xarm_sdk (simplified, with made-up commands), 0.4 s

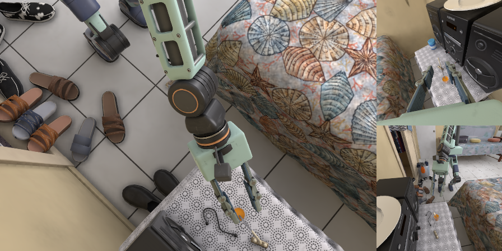R 819 -279 234, 76 -27 -59, -34 -94 0, 39. Camera 692 -311 865, -11 13 -99, 74 67 0
arm.set_servo_cartesian([818.9, -279.4, 233.7, -179.9, -53.8, -19.9])
arm.set_gripper_position(240)

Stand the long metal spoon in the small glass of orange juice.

arm.set_servo_cartesian([800.0, -271.3, 247.8, -180.1, -53.3, -19.7])
